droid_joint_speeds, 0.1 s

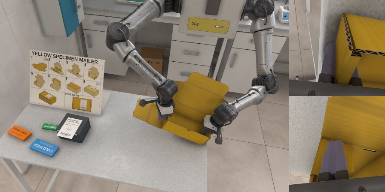R joints 81 31 -109 93 79 -69 -50, 524 -157 941, 0 -5 -100, -90 -43 2, 0. L joints 33 19 -50 85 49 -81 -138, 499 64 846, 0 -31 -95, -2 -95 31, 9. Torso joints 451. Base. Camera 1250 -115 1758, -72 -13 -69, -20 98 2

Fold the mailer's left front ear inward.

[-0.08, -0.36, 0.03, -0.25, 0.01, -0.02, -0.39, 1.00, 0.00, 0.00, 0.00, -0.01, 0.00, 0.00, 0.00, 1.00, 0.000, 0.000, 0.000, 0.00]
